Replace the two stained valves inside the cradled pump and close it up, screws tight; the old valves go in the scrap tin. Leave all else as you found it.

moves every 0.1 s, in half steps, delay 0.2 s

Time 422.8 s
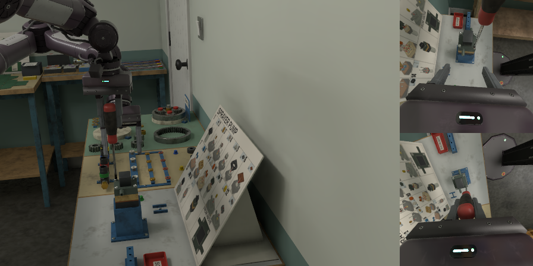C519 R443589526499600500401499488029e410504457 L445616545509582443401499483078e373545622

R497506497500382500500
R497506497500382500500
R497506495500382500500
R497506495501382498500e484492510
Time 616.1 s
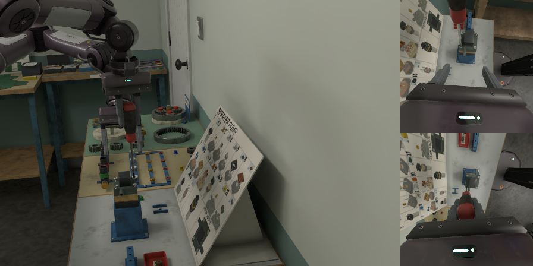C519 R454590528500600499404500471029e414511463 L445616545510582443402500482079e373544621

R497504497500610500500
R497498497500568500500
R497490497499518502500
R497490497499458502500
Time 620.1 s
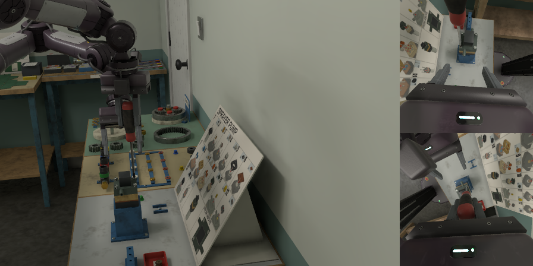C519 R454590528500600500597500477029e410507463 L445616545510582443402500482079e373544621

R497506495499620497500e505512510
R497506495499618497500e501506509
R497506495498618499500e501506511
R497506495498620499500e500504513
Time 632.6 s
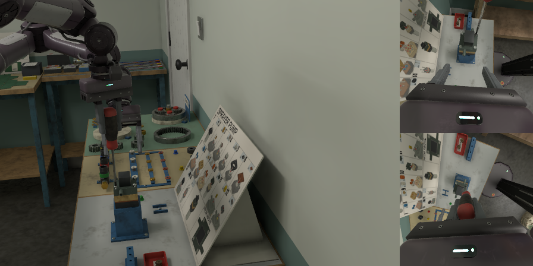C519 R445589515500600499410500457029e414506446 L445616545510582443402500482079e372544621

R499506497500608500500e503502503
R499506497500570500500
hold
hold
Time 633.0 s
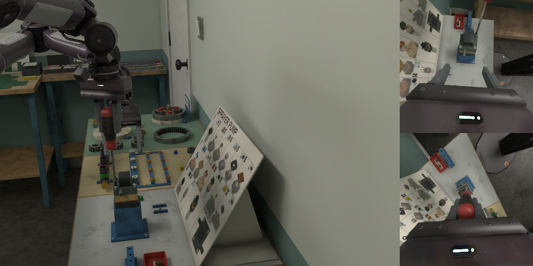C519 R445589515500600499405500530029e414506446 L445616545510582443402500482079e372544621

hold
R497498497e495496503
R497492497500494500500
R497490497500454500500
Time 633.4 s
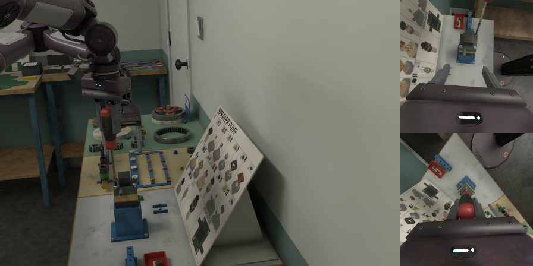C519 R445589515500600499413500549029e414506446 L445616545510582443402500482079e372544621

R497492497500410500500
R497496497500390500500e472476514
R499498497500386500500
R499498497500384500500
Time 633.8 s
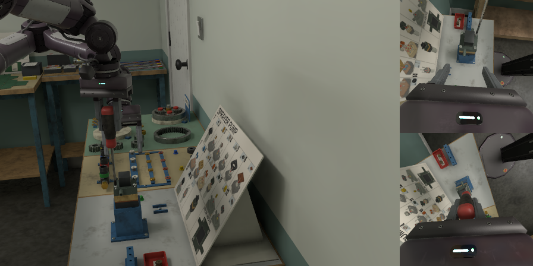C519 R445588515500600499400500505029e411503446 L446616545510582443402500482079e372544621

R499498497500384500500e470480514
R499498497500386500500
R497498497500386500500
R497498497500386500500
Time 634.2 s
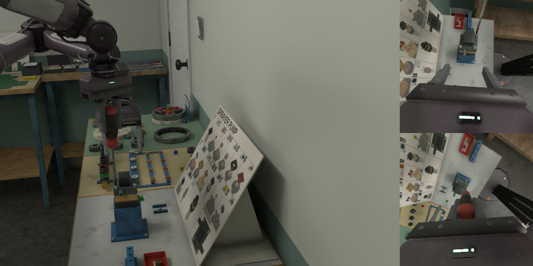C519 R445588515500600498432499427029e404498449 L446616545510582443402500482079e372544621

R497500497500386500500e492494506
R499498497502386501500e502502501
R501498498502384501500e504504499
R499498497500384500500e503502503
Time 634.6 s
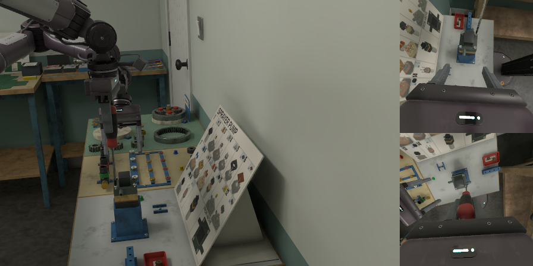C519 R445588515501600499512499401029e399495450 L445616545510582443402500482079e372544621

R497498497500386500500e503502503
R496500499500386500500e503502503
R497498497500386500500e504504501
R497498497500384500500e506504502
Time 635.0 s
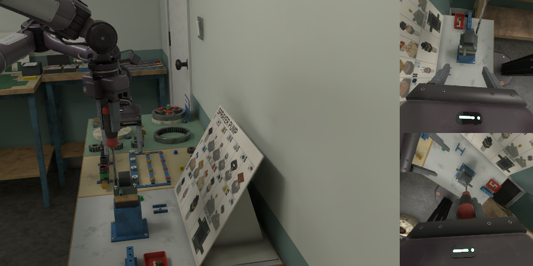C519 R445588515501600500584499445029e399495450 L446616545510582443402500482079e372544621

R499498497500384500500e505504504
R499498497500384500500e504502506
R497500497500386500500e503502505
R497500497500386500500e503502505
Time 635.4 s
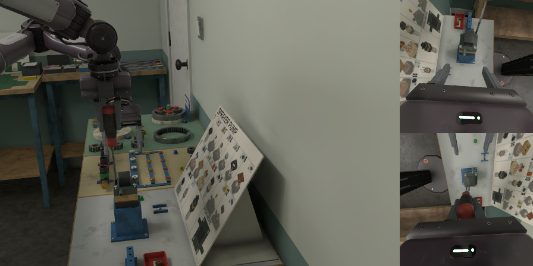C519 R445588515501600501596499529029e400495449 L446616545510582443402500482079e372544621

R497500497500392500500e504504506
R497506497500434500500
R499512497500486500500
R499510497500544500500
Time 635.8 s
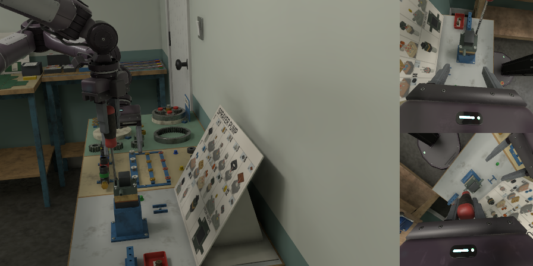C519 R445588515500600501551499586029e400495449 L446616545510582443402500482079e372544621

R498506499500592500500
R499506497500612500500
R499506497502616501500
R499506497503618499500
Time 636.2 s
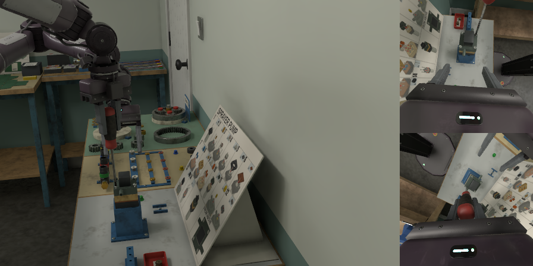C519 R445589515500600500578500563029e403497449 L445616545510582443402500482079e372544621

R499506497501618498500
R499506497500618500500
R499506497500618500500e524524497
R499506496501618498500
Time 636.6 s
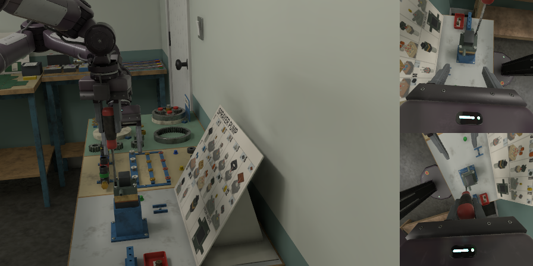C519 R445589515501600500600499492029e409502446 L445616545510582443402500482079e373544621

R499506496501616498500e524522497
R499506496501616498500e512512502
R499506496500618500500e502504507
R499506497500618500500e502504507
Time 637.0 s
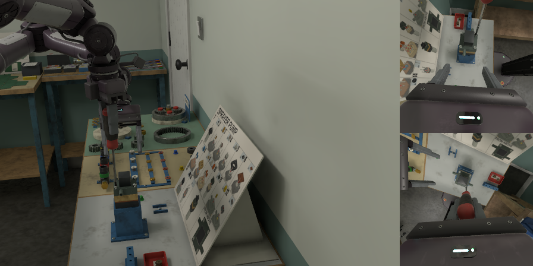C519 R445589515501600500558499419029e414506445 L445616545510582443402500482079e372544621

R497506497499616497500e502502507
R497506497499616497500e499500508
R499506497500618500500e504506506
R499506496500618500500e504506506
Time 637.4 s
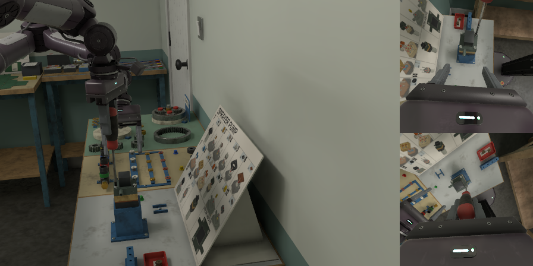C519 R445589515501600499475500403029e414506446 L445616545510582443402500482079e372544621

R497506495500618500500e503504505
R497506497500618500500e505506504
R497506497500618500500e504504506
R497506497500618500500e503502505
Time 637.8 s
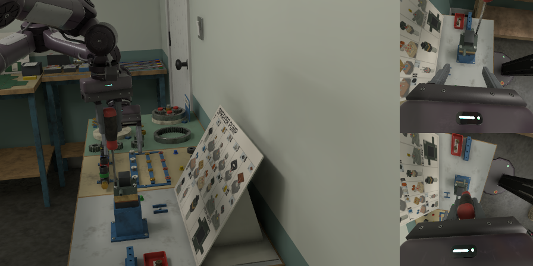C519 R445589515500600499406500467029e414506446 L445616545510582443402500482079e372544621

R497506497500608500500e508508502
R497498497500568500500
R499492497500518500500
R499490497500458500500
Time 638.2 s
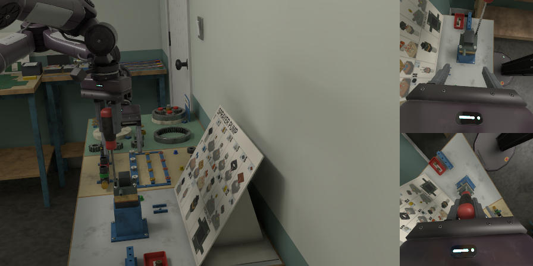C519 R445589515500600499411500545029e414506445 L445616545510582443402500482079e372544621

R497492497500410500500
R495496496500390500500
R497498497500386500500
R499500497500384500500e472478514
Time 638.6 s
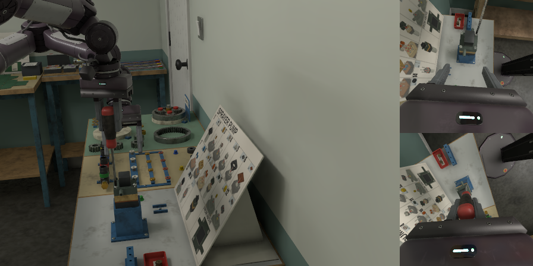C519 R445588515500600499400500505029e413505446 L446616545510582443402500482079e372544621

R499498497500384500500
R499498497501386498500
R497498497500386500500
R497498497500386500500e470480516
